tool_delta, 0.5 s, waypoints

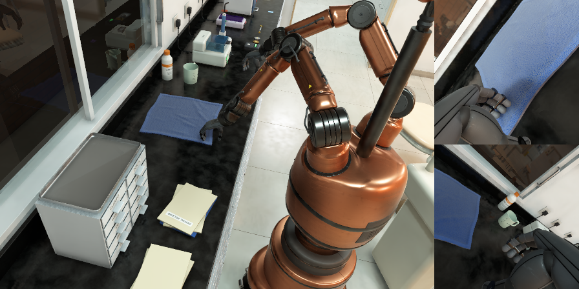R 203 726 1360, -2 100 1, -71 -2 70, 51, tips 13 8 105, 18 71 105, 3 72 105, -10 72 102. L 53 949 1156, 4 100 0, 98 -3 -19, 50, tips 13 -8 104, 18 -71 105, 4 -71 105, -10 -71 102. Camera 964, 5 65 76, 100 -8 0

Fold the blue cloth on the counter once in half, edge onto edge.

R538516568498501474498t500501500i500500500m500499500r500500500 L442518503499499512499t500500500i500500501m499499501r500499500
